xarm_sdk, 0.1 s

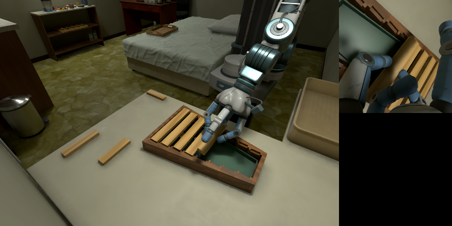R 564 151 85, 53 -14 -83, 1 -98 18, 23, tips 0 -22 159, 107 0 151, 0 20 159, 23 0 98. Base. Camera 973 308 507, -59 -51 -63, -64 76 -1
arm.set_servo_cartesian([564.2, 151.3, 84.8, 167.9, -31.6, 7.1])
arm.set_gripper_position(123)
arm.move_thumb(0.0, -22.4, 158.5)
arm.move_index(106.6, 0.0, 150.6)
arm.move_middle(0.0, 19.8, 159.1)
arm.move_ring(23.5, 0.0, 98.1)
base.move(0.0, 0.0, 0.0)

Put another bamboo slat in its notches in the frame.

arm.set_servo_cartesian([568.1, 155.1, 75.7, 167.9, -31.6, 9.6])
arm.set_gripper_position(44)
arm.move_thumb(0.0, -15.0, 155.5)
arm.move_index(106.1, 0.0, 150.6)
arm.move_middle(0.0, 8.8, 154.2)
arm.move_ring(23.4, 0.0, 98.1)
